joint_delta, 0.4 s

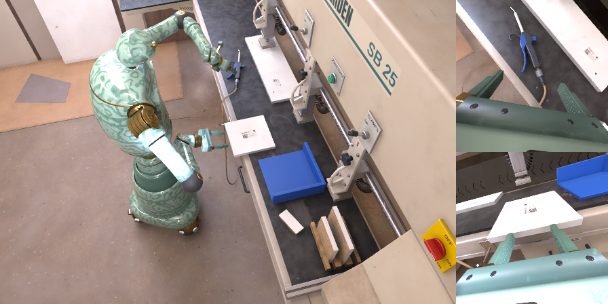R joints 42 44 -101 128 -11 -111 -44, 392 -158 922, 97 0 -25, 0 -100 0, 72. L joints 93 39 -95 117 99 -126 -20, 495 219 1036, 43 37 -82, 64 -77 0, 110. Torso joints 369. Base. Camera 212 -1251 2379, 10 57 -82, 97 -23 -4

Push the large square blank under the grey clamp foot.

R617487532426638636441500 L498500500499497502498500 T501 B500500500
